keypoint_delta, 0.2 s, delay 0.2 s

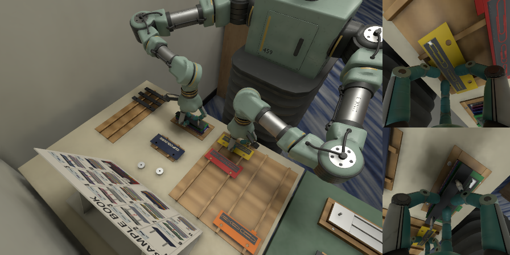R 4 674 594, 4 100 2, 62 -4 78, 20, tips 0 -21 133, 14 9 132, -14 9 132. L 187 697 495, 4 100 5, -61 7 -79, 27, tips 0 25 132, 16 -11 132, -16 -11 132. Base. Camera 708, 1 77 64, 100 -1 0

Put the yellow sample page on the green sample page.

R500491500494499493504499506t500496499i504502500m497502500 L495457503510498512491500487t500495498i498504498m503504498 B500500500
